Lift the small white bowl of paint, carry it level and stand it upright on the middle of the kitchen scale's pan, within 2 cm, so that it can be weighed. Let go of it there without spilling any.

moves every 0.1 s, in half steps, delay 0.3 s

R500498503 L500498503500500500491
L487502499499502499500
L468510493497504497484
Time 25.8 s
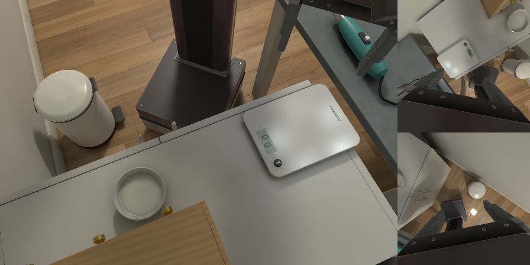C568 R378571369500600500408500539110e416493419 L543595321500600500408500539110e527495373

R499500501 L443518486497504495500
L421526481495506493492
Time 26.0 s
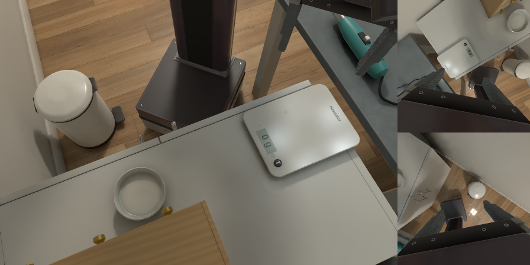C568 R378571369500600500408500539110e416493419 L542595321500600500408500540101e526495373

L407532479494510492500
L401534476494510492491
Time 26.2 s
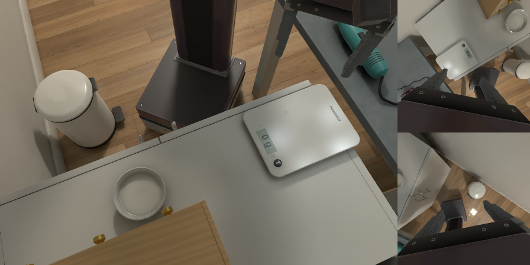C568 R378571369500600500408500539110e416493419 L537597319502600499409503541092e524495372

L398534476494510492500
L401534476494510495491
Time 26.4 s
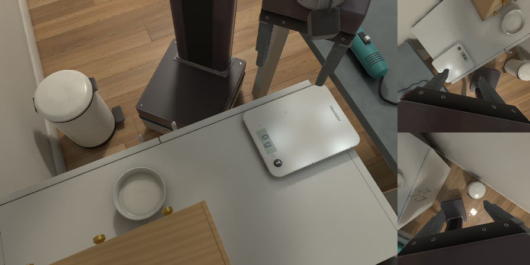C568 R378571369500600500408500539110e416493419 L530600317505600497410506543084e522495371

L401534476494510495500
L399534475493510493492
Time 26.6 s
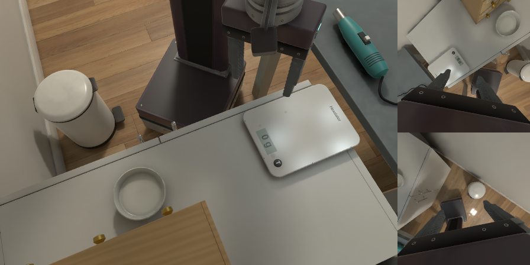C568 R378571369500600500408500539110e416493419 L519604314509599495412510546075e517496369

L399534475493510493500
L399534475493510493491
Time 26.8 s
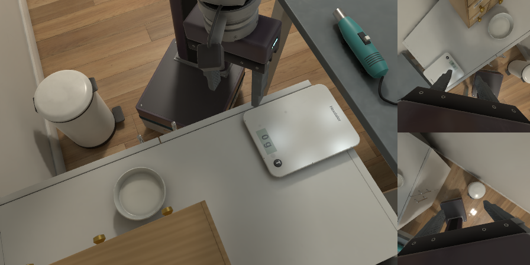C568 R378571369500600500408500539110e416493419 L508607312511599493414513549066e512498365

L399534475493510493500
L399534475493510493491
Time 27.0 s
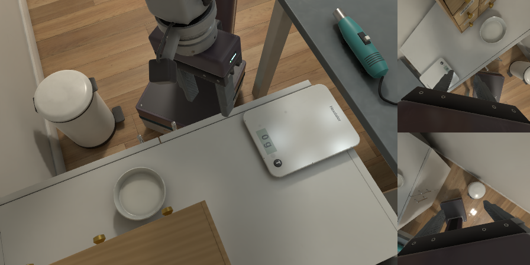C568 R378571369500600500408500539110e416493419 L495612308515598490417519552058e502504360

L401534476493510493500
L402536475493510493492
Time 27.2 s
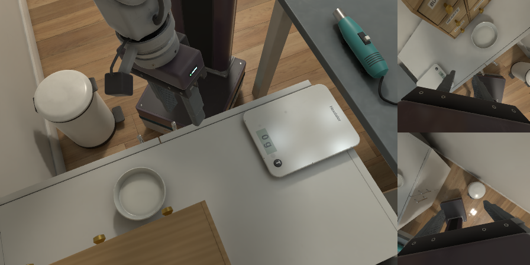C568 R378571369500600500408500539110e416493419 L487615306517598487419522554049e498506359

L403540473493510493500
L406546470493510493500
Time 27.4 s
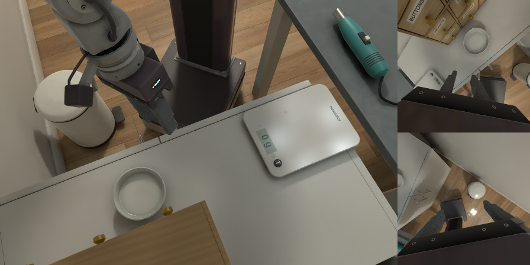C568 R378571369500600500408500539110e416493419 L473620303521596484422526557040e487515356

L420554469493510493500
L440562471494510495500
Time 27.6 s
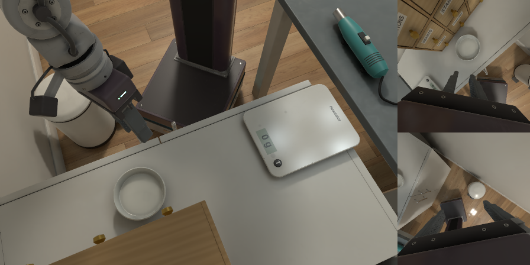C568 R378571369500600500408500539110e416493419 L465623301523596482424529559032e483518355

L467560474496508496500
L493550481496506496500
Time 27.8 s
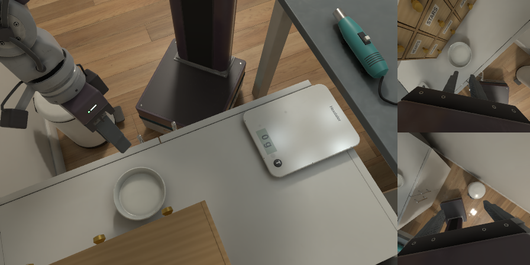C568 R378571369500600500408500539110e416493419 L454630297526594478428534561032e473533353

L505530488
L505512494
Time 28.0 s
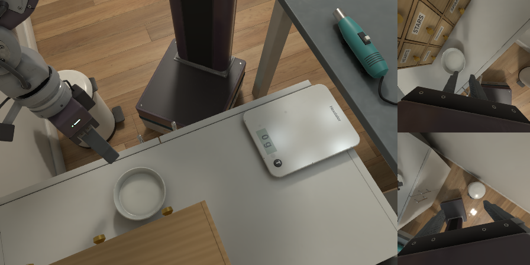C568 R378571369500600500408500539110e416493419 L450635295527594477430535562032e471539352

hold
hold
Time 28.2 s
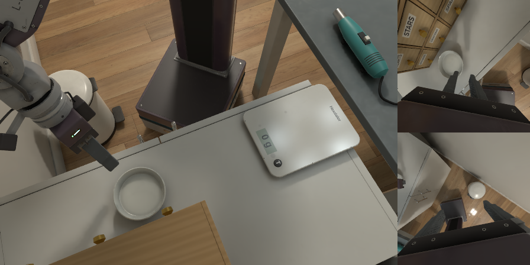C568 R378571369500600500408500539110e416493419 L449640293528593475432537563032e469546351

hold
hold
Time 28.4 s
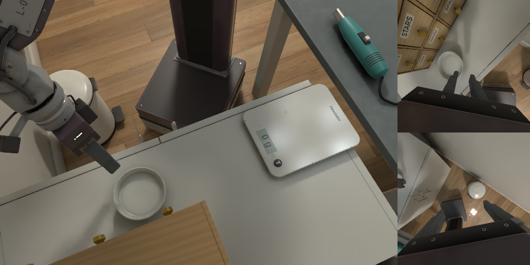C568 R378571369500600500408500539110e416493419 L450641292528593475432537563032e469547351

L503498503
L504496504
hold
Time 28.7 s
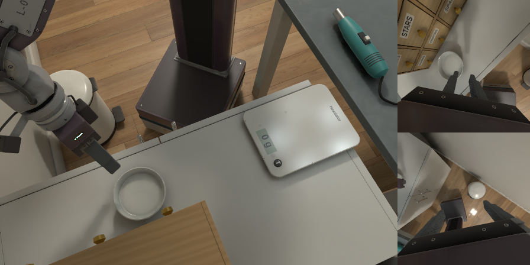C568 R378571369500600500408500539110e416493419 L450641292528593475432537563032e469547350

hold
hold
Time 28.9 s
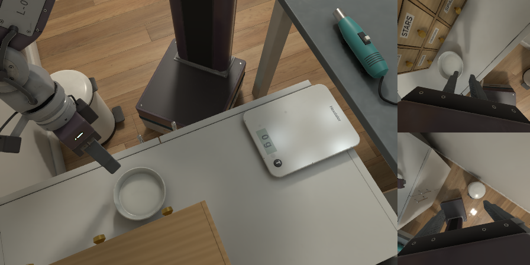C568 R378571369500600500408500539110e416493419 L450641292528593475432537563032e469547351

L508512494
L515526486
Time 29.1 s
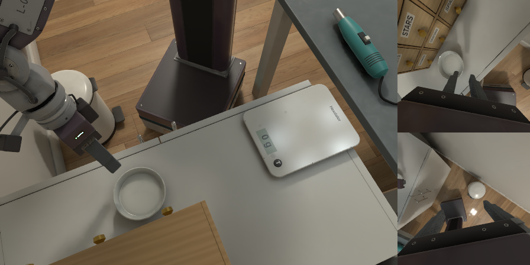C568 R378571369500600500408500539110e416493419 L450640292528593475432537563032e469546351

L520540480
L520548480499502501500
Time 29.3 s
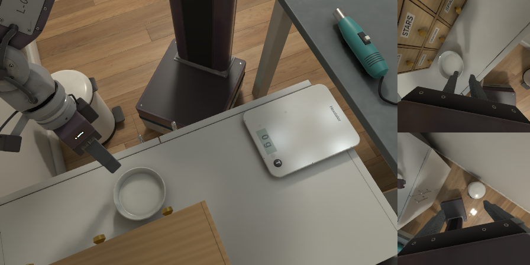C568 R378571369500600500408500539110e416493419 L450641292528593475432537563032e469546351

L518542486
L512530492
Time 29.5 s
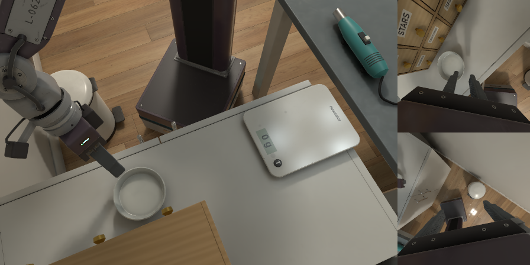C568 R378571369500600500408500539110e416493419 L452644290528593475432537563032e470549349

L505514497
L503504500
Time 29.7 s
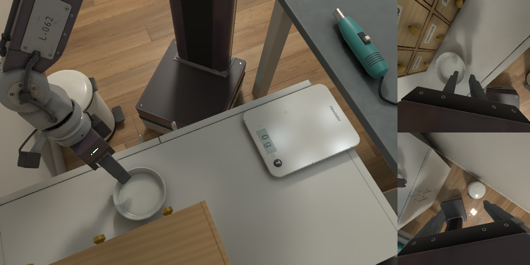C568 R378571369500600500408500539110e416493419 L454650288527593475432537563032e471553348

hold
L501498501500500500468
